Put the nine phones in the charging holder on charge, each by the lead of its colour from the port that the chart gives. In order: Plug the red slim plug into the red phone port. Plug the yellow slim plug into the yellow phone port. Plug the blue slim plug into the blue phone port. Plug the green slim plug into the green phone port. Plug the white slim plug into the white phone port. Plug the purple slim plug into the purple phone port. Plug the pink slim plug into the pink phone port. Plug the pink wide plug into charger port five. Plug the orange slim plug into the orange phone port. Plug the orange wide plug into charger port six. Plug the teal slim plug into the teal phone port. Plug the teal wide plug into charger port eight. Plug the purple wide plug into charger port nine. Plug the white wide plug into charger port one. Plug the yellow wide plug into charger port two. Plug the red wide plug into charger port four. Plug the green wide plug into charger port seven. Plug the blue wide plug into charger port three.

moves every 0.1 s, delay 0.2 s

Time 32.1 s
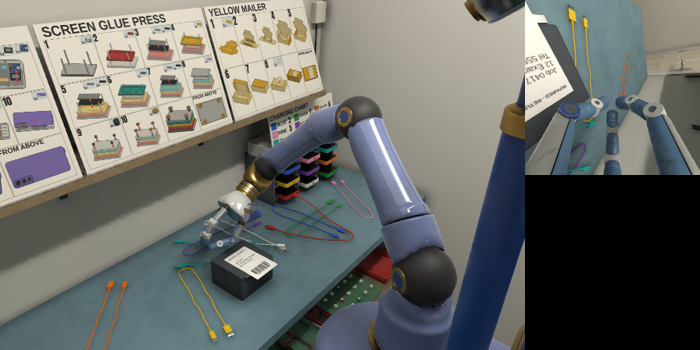C526 R461660467456560433419441501012t500486646i512507646m488507646e542575468

R501507443514457490500e457506473
R502505457514464491500e464505473
R501503469513471493500e471503475
R501502479511478495500e479503479
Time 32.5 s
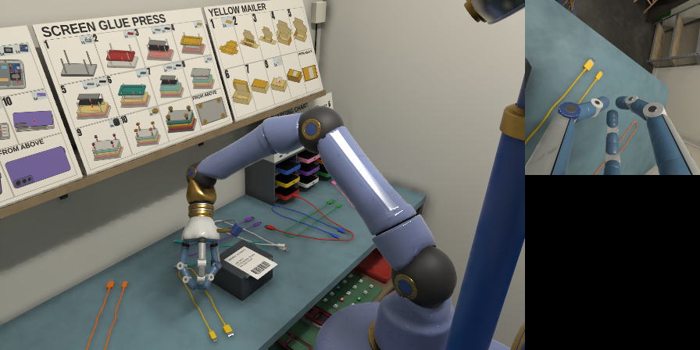C526 R462663440511576436431460440012t500486646i512507646m488507646e524577457

R500501487507486497500e486502486
R500500494504493498500e493501493
hold
R500499499
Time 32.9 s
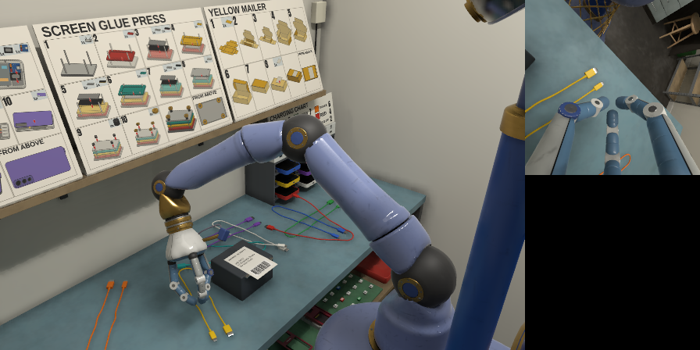C526 R462664434529582450446471421012t500486646i512507646m488507646e517578451

hold
hold
R500508500
R500516500
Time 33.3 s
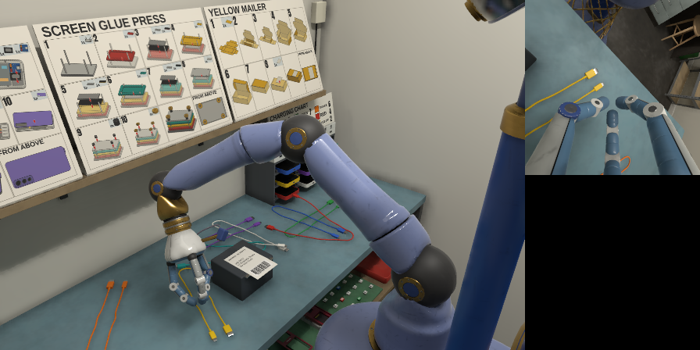C526 R462664434529582451446472421012t500486646i512507646m488507646e517578450

R500521500
R501523500
R500519500
R500514500
